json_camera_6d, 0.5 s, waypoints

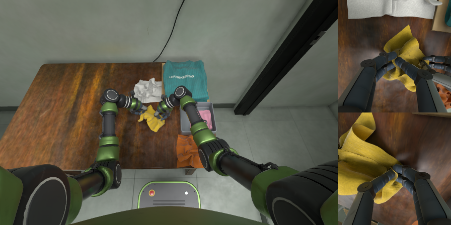R -52 30 950, -26 52 82, 93 -10 36, 0, tips 0 -7 145, 12 5 147, -12 4 147. L -166 -5 925, 21 31 92, 98 -11 -19, 0, tips 0 9 146, 12 -4 148, -12 -5 147. Base. Head 0 60. Camera 859, 0 -50 -87
{"right": {"position": [-0.052, 0.030, 0.950], "rotation": [-0.265, -0.852, 0.452, 0.927, -0.097, 0.362], "gripper": 0.000, "thumb": [0.000, -0.007, 0.145], "index": [0.012, 0.005, 0.147], "middle": [-0.012, 0.004, 0.147]}, "left": {"position": [-0.166, -0.005, 0.925], "rotation": [-0.047, -0.942, 0.332, 0.976, -0.115, -0.187], "gripper": 0.000, "thumb": [0.000, 0.009, 0.146], "index": [0.012, -0.004, 0.148], "middle": [-0.012, -0.005, 0.147]}, "base": [0.000, 0.000, 0.000], "head": [-0.001, 1.049]}

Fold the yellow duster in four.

{"right": {"position": [-0.052, 0.033, 0.952], "rotation": [-0.265, -0.851, 0.454, 0.928, -0.097, 0.360], "gripper": 0.000, "thumb": [0.000, 0.006, 0.140], "index": [0.012, -0.005, 0.142], "middle": [-0.012, -0.008, 0.142]}, "left": {"position": [-0.188, -0.014, 0.922], "rotation": [-0.066, -0.941, 0.331, 0.982, -0.121, -0.148], "gripper": 0.000, "thumb": [0.000, 0.002, 0.143], "index": [0.012, 0.002, 0.145], "middle": [-0.012, -0.001, 0.145]}, "base": [0.000, 0.000, 0.000], "head": [0.002, 1.049]}
